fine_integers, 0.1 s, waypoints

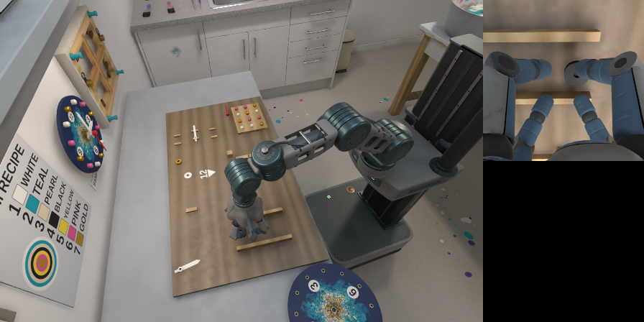R 692 152 68, 1 0 -100, 63 -78 0, 45, tips 0 -32 158, 32 0 158, 0 32 158, -32 0 157. Base. Camera 776 509 839, -15 -62 -77, -95 31 -6
69212,15162,6835,29618,10424,83,4499,0,-3185,15762,3199,0,15760,0,3214,15762,-3190,0,15732,0,0,0

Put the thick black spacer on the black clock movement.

71244,14376,4988,29786,9935,38,4328,0,-3188,15759,3104,0,15760,0,3121,15763,-3096,0,15732,8,0,0
